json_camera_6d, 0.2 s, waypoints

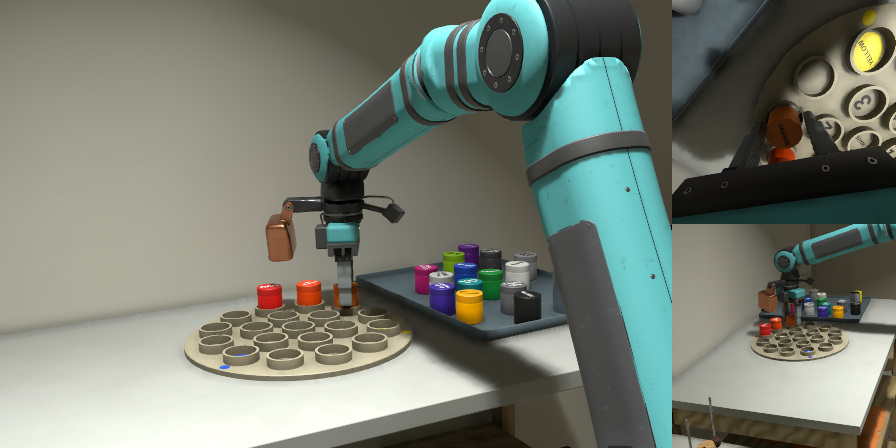R 17 113 1242, 5 98 17, -6 17 -98, 52. Camera 362, -5 -98 -17
{"arm": {"position": [0.017, 0.113, 1.242], "rotation": [0.997, -0.034, -0.067, -0.060, 0.170, -0.984], "gripper": 0.052}}

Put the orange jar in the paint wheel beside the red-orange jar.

{"arm": {"position": [0.017, 0.099, 1.240], "rotation": [0.997, -0.033, -0.067, -0.060, 0.171, -0.983], "gripper": 0.052}}
